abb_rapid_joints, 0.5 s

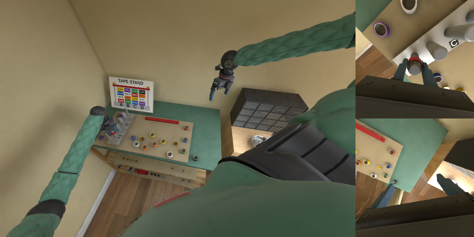R joints 3 110 -22 129 95 -64 33, 501 -545 1196, 0 0 -100, 0 -100 0, 110. L joints 35 21 -40 87 37 -102 37, 804 134 910, 0 0 -100, 0 -100 0, 37. Torso joints 903. Base. Camera 129 -44 1658, 56 -32 -77, -50 -87 0
T_ROB_R: MoveAbsJ [3.5,109.8,-21.6,128.7,95.1,-63.9,33.3], vmax, fine, tool0;
T_ROB_R: g_MoveTo 110.0;
T_ROB_L: MoveAbsJ [34.8,21.0,-40.1,87.3,37.4,-101.7,36.7], vmax, fine, tool0;
T_ROB_L: g_MoveTo 36.8;
Set_torso [903.0];
Set_base [0.0,0.0,0.0];

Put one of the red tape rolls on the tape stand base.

T_ROB_L: MoveAbsJ [33.4,20.5,-40.9,84.0,35.9,-97.7,35.4], vmax, fine, tool0;
T_ROB_L: g_MoveTo 28.9;
